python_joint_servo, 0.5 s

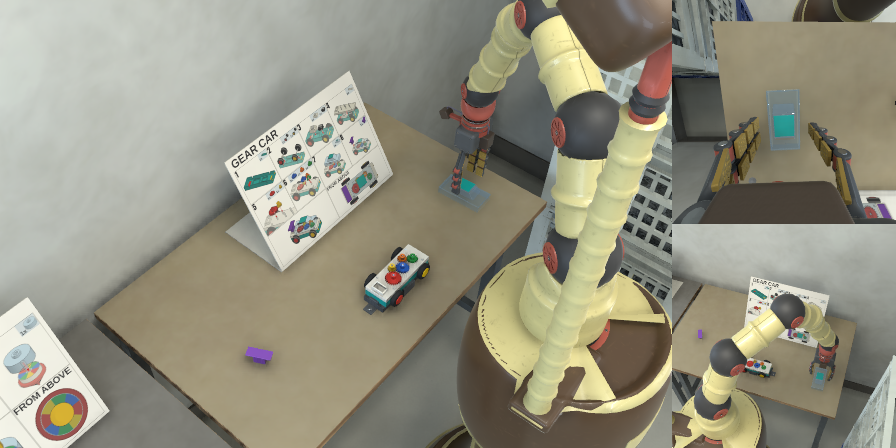R joints 39 23 37 92 0 28 139, 448 -334 66, 0 1 -100, -3 100 1, 78. Torso joints 279. Base. Camera -193 903 1446, 43 -50 -75, -76 -64 -1
arm.servo_j([0.677, 0.407, 0.642, 1.607, 0.008, 0.489, 2.428])
arm.gripper.move(0.078)
torso.move(0.279)
base.move(0.000, 0.000, 0.000)

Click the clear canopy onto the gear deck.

arm.servo_j([0.678, 0.469, 0.668, 1.577, 0.010, 0.432, 2.426])
